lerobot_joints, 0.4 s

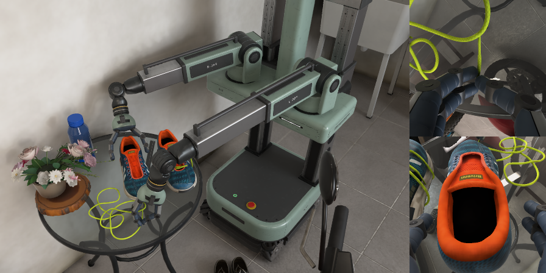R joints 24 83 144 50 -80 0, 658 -241 747, 39 65 -65, 85 -52 0, 115, tips 0 -67 146, 12 65 147, -12 65 147. L joints -11 86 276 3 -63 -36, 820 2 696, 37 -13 -92, -62 71 -34, 0, tips 0 5 143, 12 -8 147, -12 -6 147. Torso joints 460. Camera 1319 698 1758, -58 -50 -64, -65 76 1
{"right_j1.pos": 24.1, "right_j2.pos": 83.5, "right_j3.pos": 144.3, "right_j4.pos": 49.8, "right_j5.pos": -80.3, "right_j6.pos": -0.1, "right_grip.pos": 91, "right_thumb_x.pos": 0.0, "right_thumb_y.pos": -66.5, "right_thumb_z.pos": 145.6, "right_index_x.pos": 11.5, "right_index_y.pos": 65.1, "right_index_z.pos": 146.6, "right_middle_x.pos": -11.5, "right_middle_y.pos": 65.2, "right_middle_z.pos": 147.0, "left_j1.pos": -11.4, "left_j2.pos": 86.0, "left_j3.pos": 276.0, "left_j4.pos": 3.3, "left_j5.pos": -63.4, "left_j6.pos": -36.3, "left_grip.pos": 0, "left_thumb_x.pos": 0.0, "left_thumb_y.pos": 5.2, "left_thumb_z.pos": 143.2, "left_index_x.pos": 11.5, "left_index_y.pos": -8.1, "left_index_z.pos": 146.8, "left_middle_x.pos": -11.5, "left_middle_y.pos": -5.9, "left_middle_z.pos": 147.0, "t1.pos": 460.5}

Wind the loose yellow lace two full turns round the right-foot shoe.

{"right_j1.pos": 21.1, "right_j2.pos": 94.6, "right_j3.pos": 147.3, "right_j4.pos": 32.6, "right_j5.pos": -88.5, "right_j6.pos": 11.3, "right_grip.pos": 91, "right_thumb_x.pos": 0.0, "right_thumb_y.pos": -66.5, "right_thumb_z.pos": 145.6, "right_index_x.pos": 11.5, "right_index_y.pos": 64.6, "right_index_z.pos": 147.0, "right_middle_x.pos": -11.5, "right_middle_y.pos": 65.1, "right_middle_z.pos": 147.0, "left_j1.pos": -11.5, "left_j2.pos": 85.6, "left_j3.pos": 276.6, "left_j4.pos": 3.3, "left_j5.pos": -63.0, "left_j6.pos": -36.3, "left_grip.pos": 0, "left_thumb_x.pos": 0.0, "left_thumb_y.pos": -7.8, "left_thumb_z.pos": 137.2, "left_index_x.pos": 11.5, "left_index_y.pos": 7.2, "left_index_z.pos": 140.5, "left_middle_x.pos": -11.5, "left_middle_y.pos": 9.5, "left_middle_z.pos": 140.2, "t1.pos": 460.1}
